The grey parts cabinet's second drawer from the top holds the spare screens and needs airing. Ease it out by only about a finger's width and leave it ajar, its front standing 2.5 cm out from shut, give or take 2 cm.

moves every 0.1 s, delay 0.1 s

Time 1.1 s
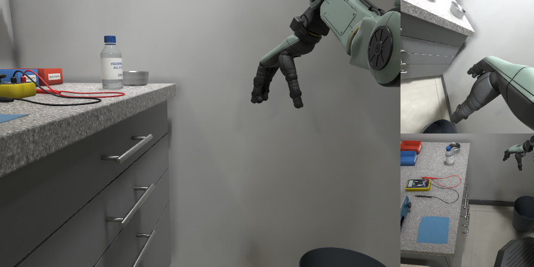C512 R548517463500600500440500580115t519487648i527625649m505626650r484626645e570489361

hold
R499501498500499501500t500503501i500496501m500496500r500496500
R497503494501498502500t500507501i500493501m500493500r500493500
R492506486503497504500t500510501i500490501m500490500r500490500
R488510478504495506500t500511500i500490500m500489500r500489500
R484513472505493508500t500511500i500490500m500489500r500489500
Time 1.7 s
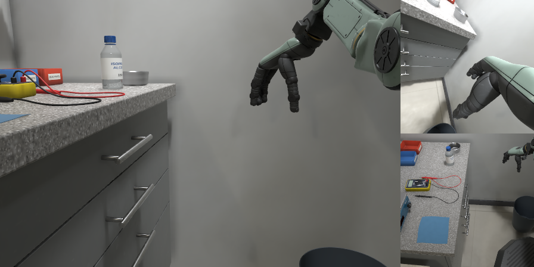C512 R545519458495600503437495578102t520496649i527616650m505617650r484618645e570489357

R481515469506492510500t500511500i500490500m500489500r500489500
R479517468506491511500t500511500i500490500m500489500r500489500
R478518468506491511500t500511500i500490500m500489500r500489500
R478518468506491511500t500511500i500490500m500489500r500489500
R477518468505491511500t500510500i500490500m500489500r500489500
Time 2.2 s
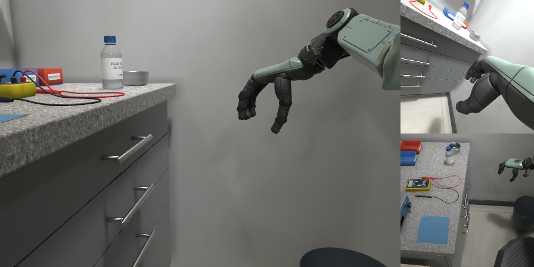C512 R533527442476596512428474565068t520512649i527600650m505600650r484600645e570491336

R476518470505491511500t500509500i500495500m500495500r500495500
R475519471506491511500t500502500i500495500m500495500r500495500
R474518472506491511500t500502500i500496500m500497500
R473518473506491511500t500502500m500498500
R472518475506491511500t501513498i500492498m500496499
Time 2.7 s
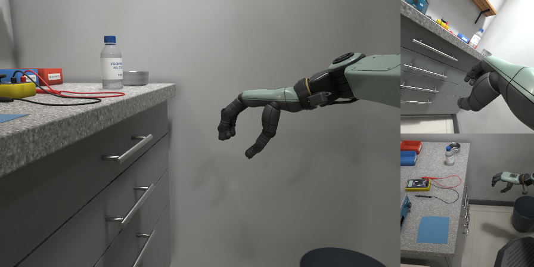C512 R518537426454587517426452548050t520521649i527590650m505590650r484591645e570489322

R471519476506491511500t500502500i500499500m500499500
R470519478506490511500i500501500
R468518481506490511500
R466518484506491511500
R465518486506491511500
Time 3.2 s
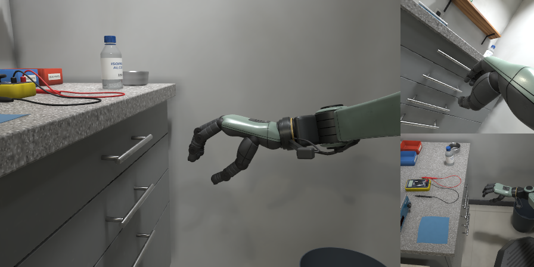C512 R500547414435574517431433528046t519524649i527589650m505589650r484590645e573489322

R466516490505491510500
R468514495505492509500
R473511499504493507500
R478508501503494506500
R484505501502496504500
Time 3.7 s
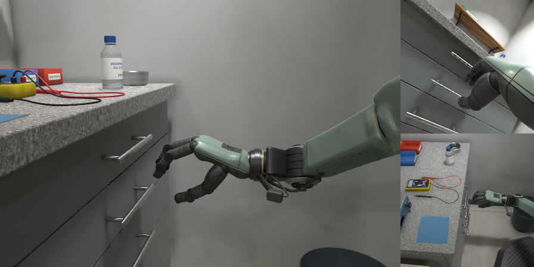C512 R483554410422561513441420512046t519524649i527589650m505589650r484590645e571491338

R490503501502497502500
R495501501501498501500
hold
hold
R499501500t500501500i500499500
